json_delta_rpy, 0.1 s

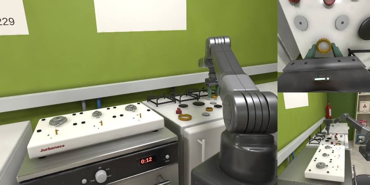R 537 -579 883, 0 -1 -100, 25 97 -1, 53. Base. Camera -159 528 1215, 80 -56 -23, -58 -81 -7

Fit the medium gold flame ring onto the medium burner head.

{"arm": {"position": {"x": 3.2, "y": 28.0, "z": 7.4}, "grip": 0.40}}
